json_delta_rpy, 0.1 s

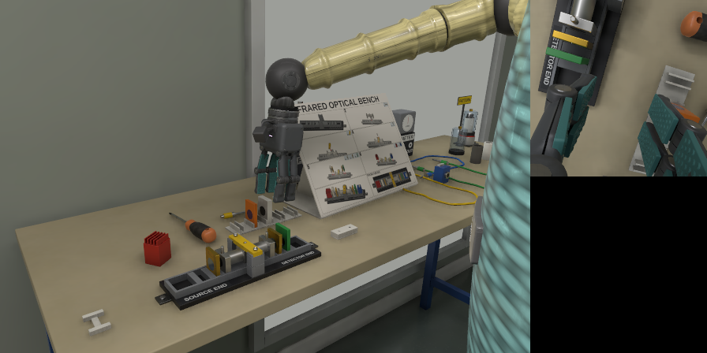R 576 -467 120, 5 11 -99, 89 -46 0, 54. Camera 213 299 433, 43 -85 -32, -89 -45 0

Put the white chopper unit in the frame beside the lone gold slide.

{"arm": {"position": {"x": 14.5, "y": -14.9, "z": 1.4}, "rotation": {"roll": 2.1, "pitch": -1.1, "yaw": 0.3}}}
